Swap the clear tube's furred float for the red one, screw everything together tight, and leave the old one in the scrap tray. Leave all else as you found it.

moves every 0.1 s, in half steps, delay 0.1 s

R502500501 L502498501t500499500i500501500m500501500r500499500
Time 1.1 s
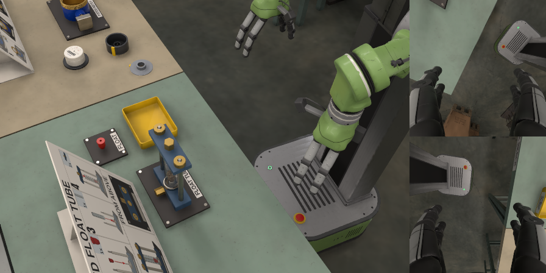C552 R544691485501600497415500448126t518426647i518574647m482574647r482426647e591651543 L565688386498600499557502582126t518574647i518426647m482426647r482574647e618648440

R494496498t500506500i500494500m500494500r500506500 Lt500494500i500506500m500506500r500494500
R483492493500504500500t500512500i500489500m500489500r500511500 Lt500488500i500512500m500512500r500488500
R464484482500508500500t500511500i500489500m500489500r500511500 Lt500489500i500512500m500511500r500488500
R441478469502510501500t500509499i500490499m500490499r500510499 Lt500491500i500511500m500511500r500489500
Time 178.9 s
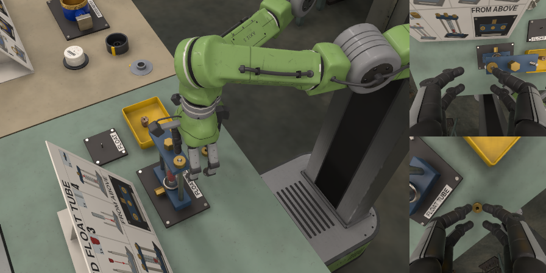C552 R506725427500600500528500596017t518483647i518516647m482517647r482484647e557654485 L498681380493600496462501592050t518533646i518467647m482467647r482533647e578634404

R502520501 L581504430485498519500
R500526500 L578504430485498519500
R502532501 L573504434487498518500
R502532501 L566502441489498516500
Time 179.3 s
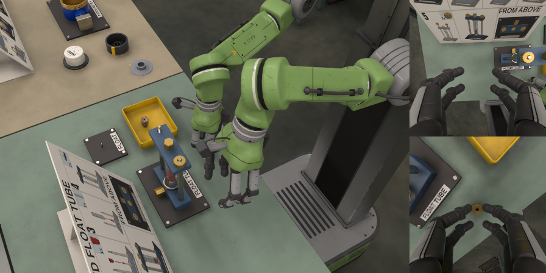C552 R506729427500600500528500596017t518483647i518516647m482517647r482484647e557655485 L515681364477596485460505592050t519533646i518467647m482467647r482533647e596643405

R502530501 L555504453489498512500
R500524500 L538502470493498507500
R502516501 L520500485495500504500
R500508503 L509500494
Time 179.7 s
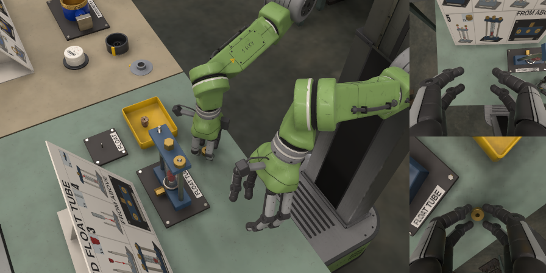C552 R506735427500600500528500596017t518483647i518516647m482517647r482484647e556657484 L525682354469593479459507591050t519533646i518467647m482467647r482533647e607647408

hold
hold
hold
hold
hold
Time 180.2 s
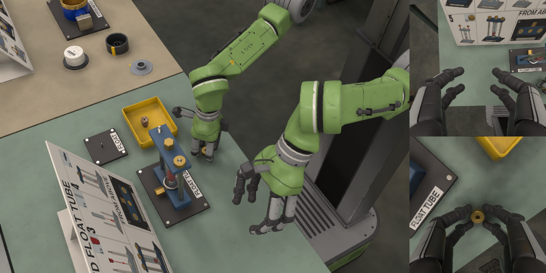C552 R506736427500600500528500596017t518483647i518516647m482517647r482484647e556657484 L527682352468592478459508591050t519533646i518467647m482467647r482533647e608648408

L500498503
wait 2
L500498503
hold
Rt500503500i500497500m500497500r500503500
Rt500505500i500495500m500495500r500505500
Rt500505500m500495500r500505500
Rt500505500i500495500m500495500r500505500
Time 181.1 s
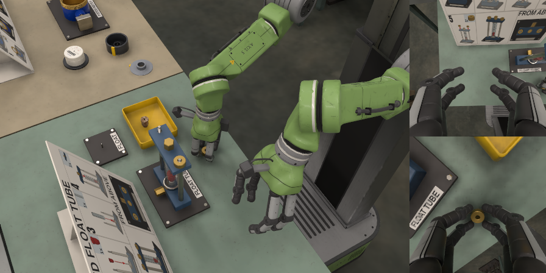C552 R506736427500600500528500596013t518486647i518514647m482514647r482486647e556657484 L527682353468592478459508591050t519533646i518467647m482467647r482533647e608647408

Rt500505500i500495500m500495500r500505500
Rt500505500i500495500m500495500r500505500
Rt500505500i500495500m500495500r500505500
Rt500502499i500497499m500497499r500503499
